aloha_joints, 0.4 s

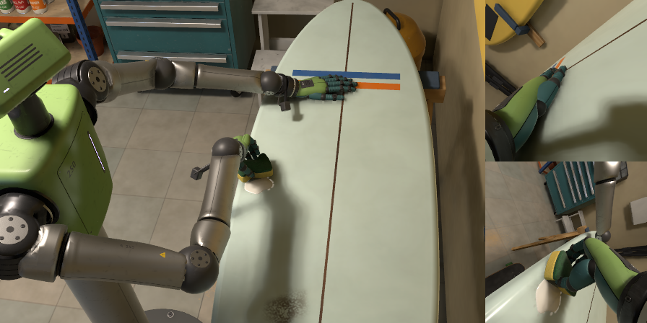R joints 67 -3 -90 86 63 -46 -29, 415 266 912, 37 15 -92, -37 93 1, 34, tips 15 17 125, 21 66 126, 4 65 126, -13 61 122, -28 58 109. L joints 22 54 -27 63 33 -13 29, 637 592 832, 44 11 -89, -86 -22 -45, 30, tips 55 -104 74, 27 -144 96, 4 -154 102, -18 -145 97, -39 -123 85. Camera 625 -769 2075, -14 66 -73, 99 10 -10
[0.388, 0.946, -0.477, 1.101, 0.580, -0.228, 0.515, 0.31, 0.055, -0.104, 0.074, 0.027, -0.144, 0.096, 0.004, -0.154, 0.102, -0.018, -0.145, 0.097, -0.039, -0.123, 0.085, 1.177, -0.058, -1.574, 1.495, 1.093, -0.810, -0.498, 0.35, 0.015, 0.017, 0.125, 0.021, 0.066, 0.126, 0.004, 0.065, 0.126, -0.013, 0.061, 0.122, -0.028, 0.058, 0.109]

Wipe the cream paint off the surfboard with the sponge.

[0.409, 0.945, -0.518, 1.081, 0.606, -0.246, 0.502, 0.28, 0.055, -0.103, 0.076, 0.027, -0.140, 0.100, 0.003, -0.149, 0.107, -0.018, -0.142, 0.100, -0.040, -0.123, 0.085, 1.173, 0.003, -1.575, 1.555, 1.091, -0.815, -0.497, 0.20, 0.015, 0.028, 0.124, 0.021, 0.060, 0.125, 0.004, 0.061, 0.125, -0.012, 0.060, 0.121, -0.028, 0.058, 0.109]
